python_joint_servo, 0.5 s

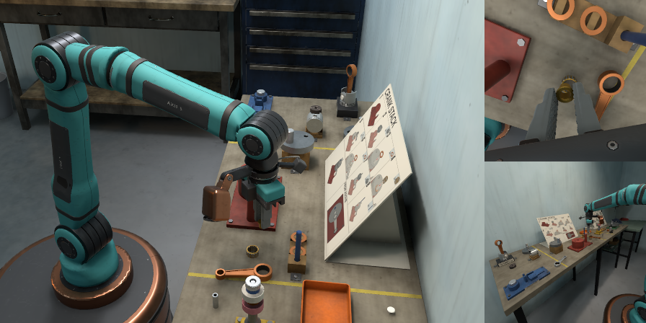R joints 37 3 97 1 80 121, 565 -370 96, 1 1 -100, 38 -93 0, 20. Camera 423 -1263 853, 9 83 -55, 99 -11 -1
arm.servo_j([0.638, 0.049, 1.695, 0.014, 1.391, 2.116])
arm.gripper.move(0.020)

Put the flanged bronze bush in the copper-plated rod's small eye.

arm.servo_j([0.833, 0.003, 1.779, 0.002, 1.357, 2.037])
arm.gripper.move(0.010)
